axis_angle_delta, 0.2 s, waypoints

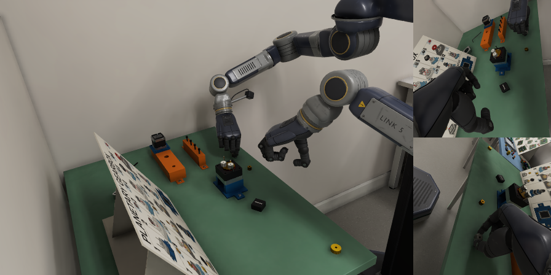R 380 -396 16, 0 0 -100, 27 96 0, 3, tips 15 33 125, 16 58 125, 7 44 68, -10 40 61, -21 40 55. L 433 -60 171, 0 0 -100, -57 82 0, 27, tips 16 -18 107, 16 -76 108, 6 -44 74, -10 -40 66, -22 -39 60. Base. Camera 846 462 607, -35 -81 -47, -90 44 -9

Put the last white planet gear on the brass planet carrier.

right position: 0.1 0.2 1.0; gripper: 0.0; thumb: 0.1 0.5 -0.2; index: 0.0 -0.4 -0.1; middle: 0.0 0.0 -0.1; ring: 0.0 0.1 0.0; little: 0.0 0.0 -0.1
left position: 0.0 0.0 0.0; gripper: 2.7; thumb: 0.0 0.0 0.0; middle: 0.0 0.0 0.0; ring: 0.0 0.0 0.0; little: 0.0 0.0 0.0
base: 0.0 0.0 0.0
